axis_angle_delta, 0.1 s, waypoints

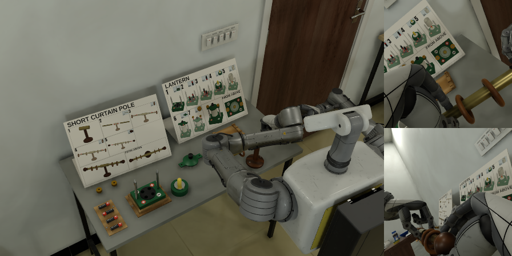R 566 -333 131, -47 85 -24, 76 52 38, 33, tips 14 23 134, 26 71 135, 7 73 135, -11 45 61. L 550 -173 134, 0 0 -100, -100 -9 0, 4, tips 16 -36 134, 17 -64 136, 7 -49 68, -11 -47 60. Base. Camera -489 763 1441, 65 -34 -68, -45 -89 1

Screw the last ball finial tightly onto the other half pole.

right position: 0.1 0.1 -0.2; rotation: -0.10 0.99 0.00 29.2; gripper: 1.8; thumb: 0.1 1.8 -0.4; index: -0.1 -0.7 -0.2; middle: 0.0 -0.9 -0.3; ring: 0.0 0.0 0.0
left position: 0.0 0.2 0.0; rotation: 0.89 -0.32 -0.31 0.1; gripper: 0.0; thumb: 0.6 -3.3 -1.4; index: 0.6 3.2 -1.5; middle: 0.0 0.0 0.0; ring: 0.0 0.1 0.0
base: 0.0 0.0 0.0
